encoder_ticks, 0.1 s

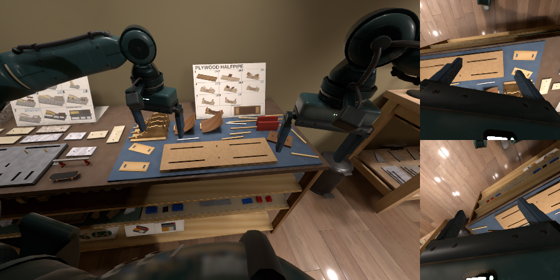R joints 110 39 -90 110 -71 96 -107, 395 -129 1135, 0 0 -100, 0 100 0, 110. L joints 106 57 -90 112 103 -99 56, 411 243 1109, 0 0 -100, 0 100 0, 110. Torso joints 442. Base. Head 15 41. Camera 109 21 1377, 73 19 -66, 25 -97 0
3297,2487,1027,3301,1240,3145,828,110,3252,2694,1019,3319,3218,926,2684,110,442,0,0,2048,2214,2520

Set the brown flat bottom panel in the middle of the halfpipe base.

3297,2486,1027,3301,1241,3145,828,110,3252,2693,1019,3319,3218,926,2684,110,442,56,0,2078,2214,2520
